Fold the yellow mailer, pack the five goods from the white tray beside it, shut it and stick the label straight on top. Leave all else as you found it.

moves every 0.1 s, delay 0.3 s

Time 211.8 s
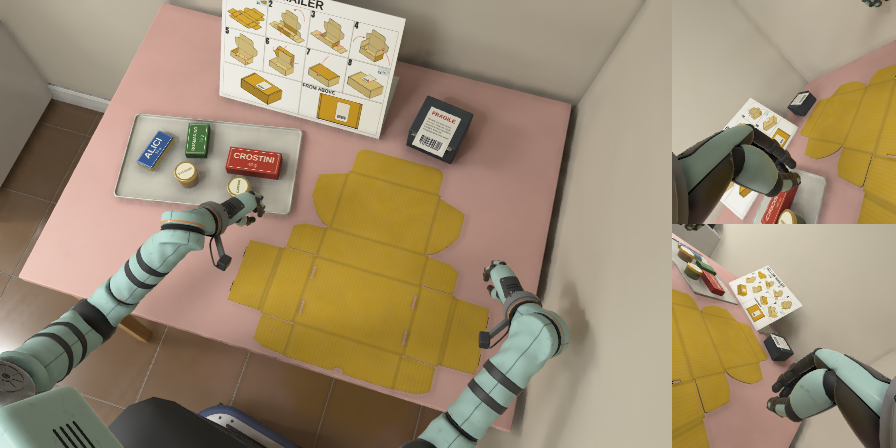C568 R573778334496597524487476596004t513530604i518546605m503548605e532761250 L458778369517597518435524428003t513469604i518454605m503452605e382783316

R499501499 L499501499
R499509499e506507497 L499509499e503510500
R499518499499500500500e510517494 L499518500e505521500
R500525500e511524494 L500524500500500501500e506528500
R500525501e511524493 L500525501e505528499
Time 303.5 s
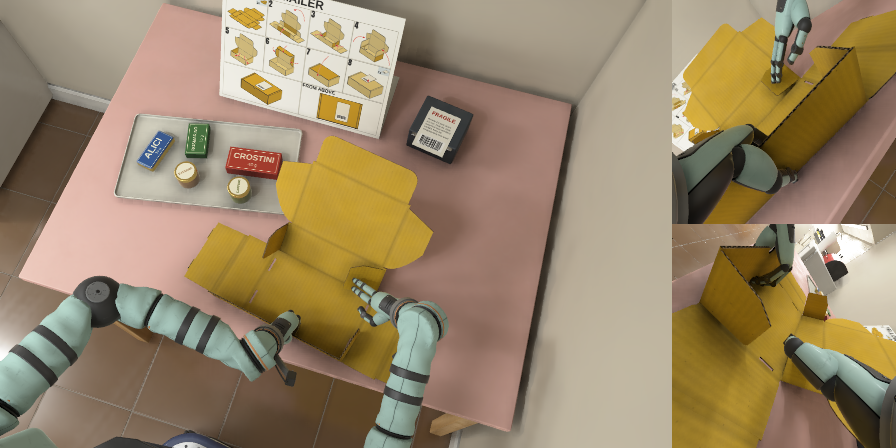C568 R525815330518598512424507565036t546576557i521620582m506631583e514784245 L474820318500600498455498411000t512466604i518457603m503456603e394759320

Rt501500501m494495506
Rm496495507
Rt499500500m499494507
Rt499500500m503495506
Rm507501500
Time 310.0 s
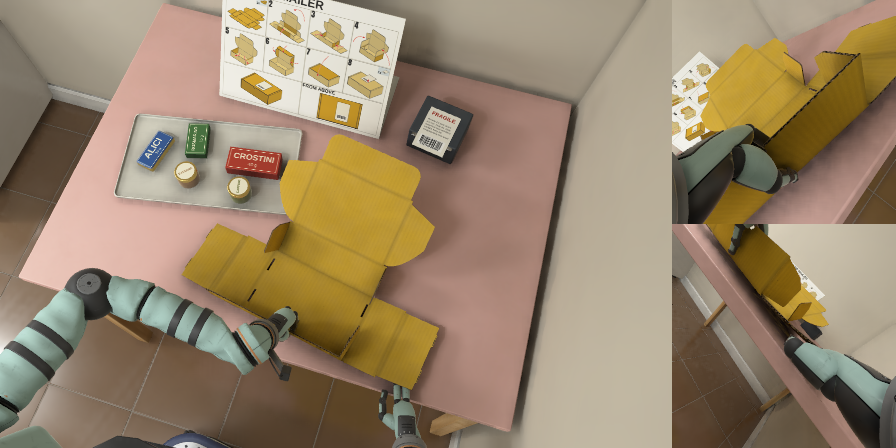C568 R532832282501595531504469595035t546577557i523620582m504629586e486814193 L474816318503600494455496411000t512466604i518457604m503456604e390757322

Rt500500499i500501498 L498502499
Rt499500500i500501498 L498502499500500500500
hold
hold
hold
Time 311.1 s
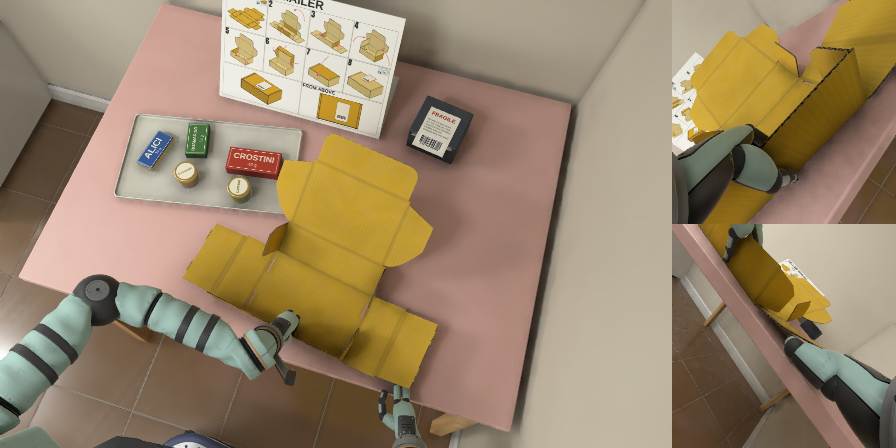C568 R532831282502595531505469595036t546576557i522620582m503629585e486814193 L474820318499600497455497411000t513466604i518457604m503456604e393759320

Rt501500500i503505493
Ri503506492 L499503499
Ri502505493 L499504499
Ri500503497 L498505499
Rt499500500i499499502
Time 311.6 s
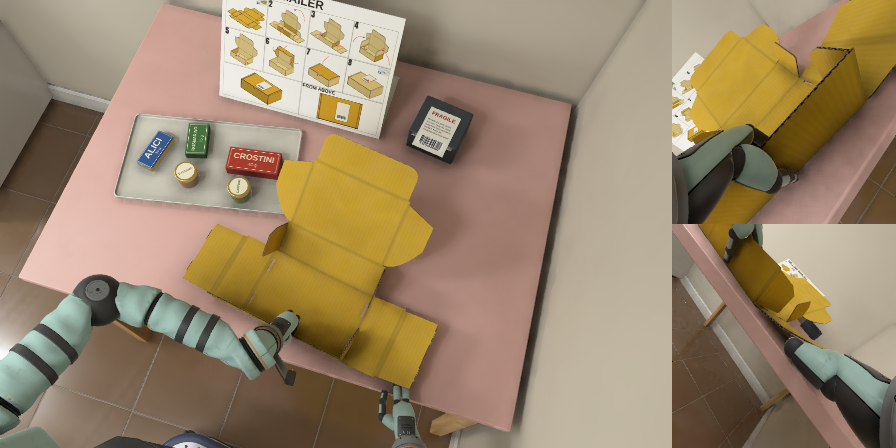C568 R532831281501595531505469595035t546577557i523620581m503629585e486814192 L474820318499600497455497411000t513466604i518457604m503456604e393759320

Ri497494508
Ri496490511
Rt501500500i497491509
hold
Ri501501498
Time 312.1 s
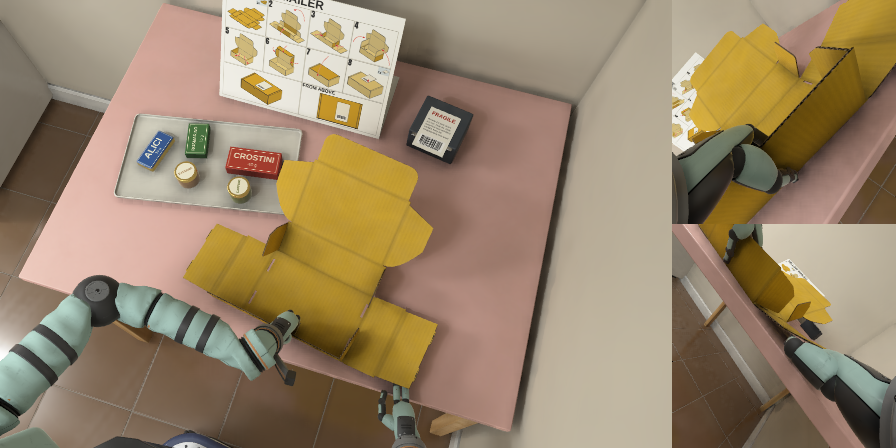C568 R532831281502595531504469595036t546577557i523622579m503629585e486814193 L474820318499600497455497411000t513466604i518457604m503456603e393759320

Rt499500500i503507492
R498495501t499500500i505512486
R496484502i506511485 Lt504467480i498520489
R493474503i505508488
R490470504t501500500i502503496
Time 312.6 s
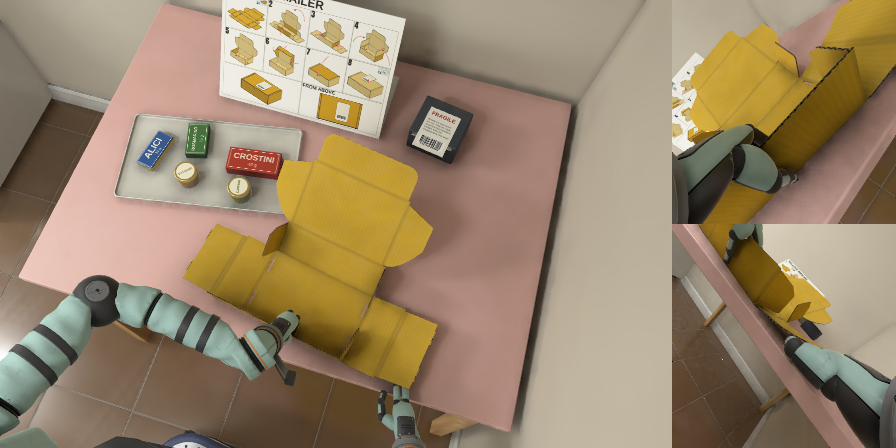C568 R532831281502595531504469595033t547577557i521616585m503629585e486814193 L474820318499600497455497411000t513466604i518457604m503456603e393759320

R487470506i497497505e508498506
R485471508i494491513e506499508
R483473509t499500500i492488514e506499509
R480475510t499500500i493486513e505500510
R477479511i498494505e503500512
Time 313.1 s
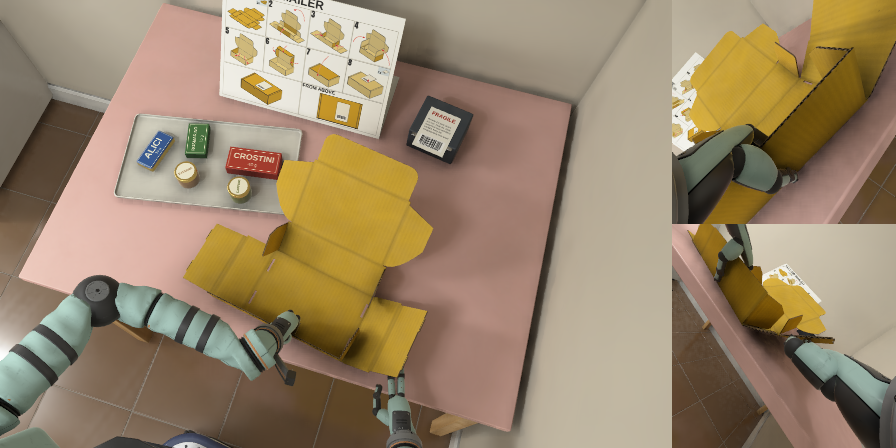C568 R528819283502595531505469595038t546577557i525626574m503629585e490813193 L474820318499600497455497411000t512466604i518457604m503456603e393759320

R477481512i503502497e501501513
R479485510t501500500i509510490e499501512
R488492506i514512487
R499499500i515511485
R512508493i511509484
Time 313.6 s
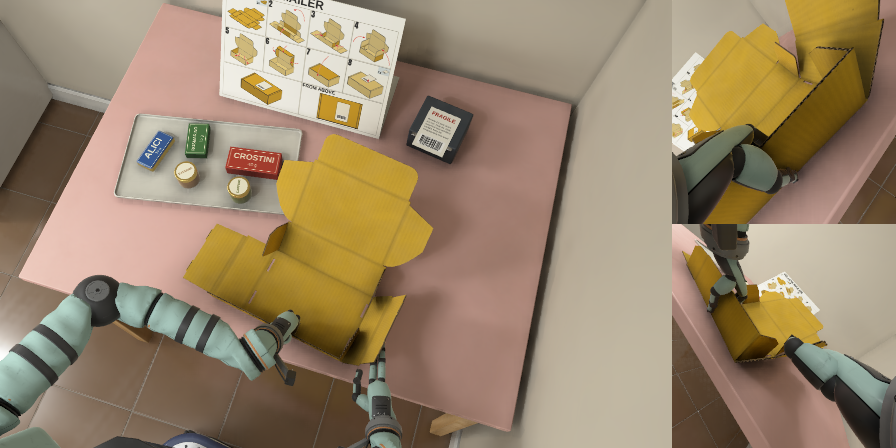C568 R517807289502595531505469595031t546577557i517611590m503629585e491813199 L474820318499600497455497411000t512466604i518457604m503456603e393759320

R521516488t499500500i503506489
R526523487i492501500
R526527485i485496509e495500487
R522527480i485494510e492501486
R515522472i490491512e491500479
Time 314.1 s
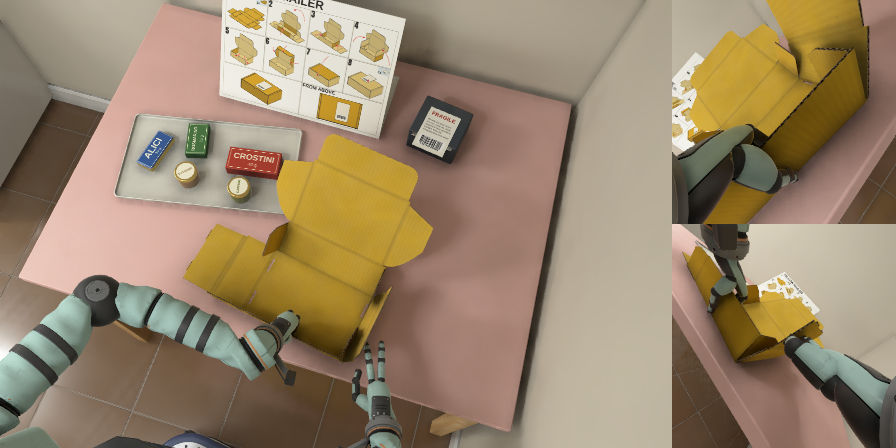C568 R519809288501595531505469595039t546577557i533628569m503629585e492813197 L474820318499600497455497411000t512466604i518457604m503456603e393759320

R507509461i500495507e491497468
R503495456499498500500i505498502e498491463
R506481464496493499500i506501499e519483469
R510472478493488499500i504502498e540475480
R512467493492485499500i502503496e552469493
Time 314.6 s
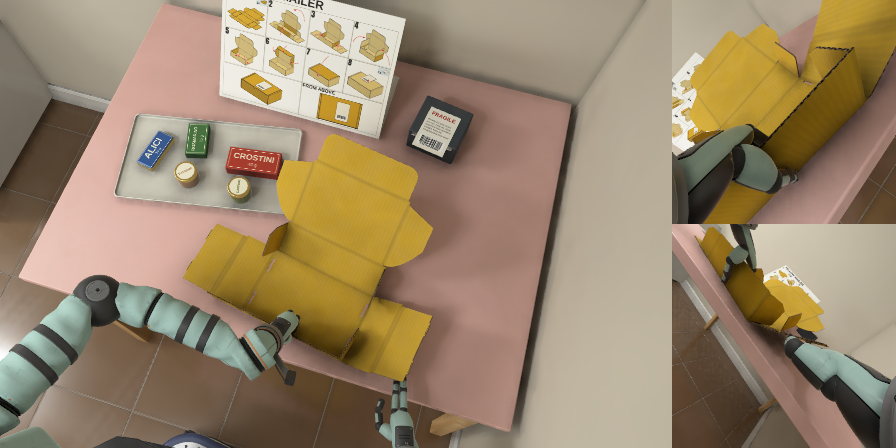C568 R529821274501595531504469595035t546577557i516620582m503629585e487812185 L474820318499600497455497411000t512466604i518457604m503456603e393759320

R513465502491484499500i501502497e555465503
R513465505491484499500i500499500e552462509 L498506499
R512466505492485499500t501500500i500499501e546462512
R511470504493487499500t502500500 L498505499t506467480
R508477504495490499500
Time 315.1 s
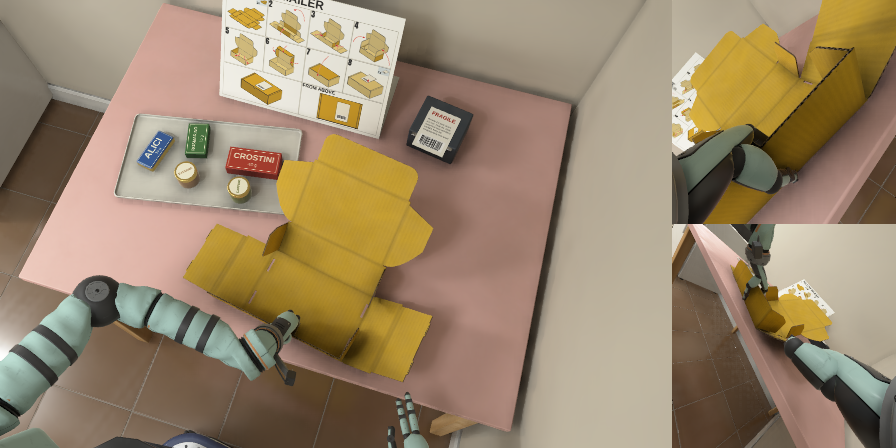C568 R535808263498598520483480596036t546577557i522621581m503629585e507798176 L474820318499600497455497411000t512466604i518457604m503456604e393759320

R504487502497494499500t499500500
hold
R499498500
hold
Rt509493506i498479517m500470519
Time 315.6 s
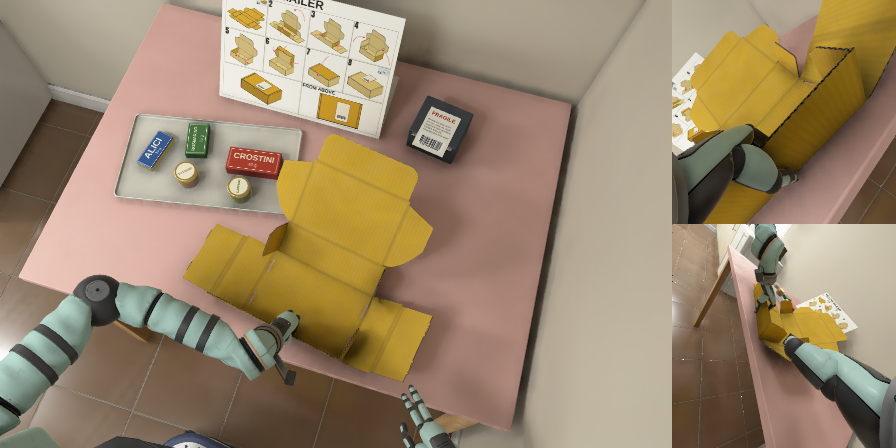C568 R540795265497600508462491592035t547577557i522620582m503629585e525782181 L474820318499600497455497411000t512466604i518457604m503456603e393759320

Rt514477521i496464523m500454520
Rt506457536i496467519m500466513
Rt478436541i498489506m500488502
Rt456440528i499496502m500499500
Rt459457511
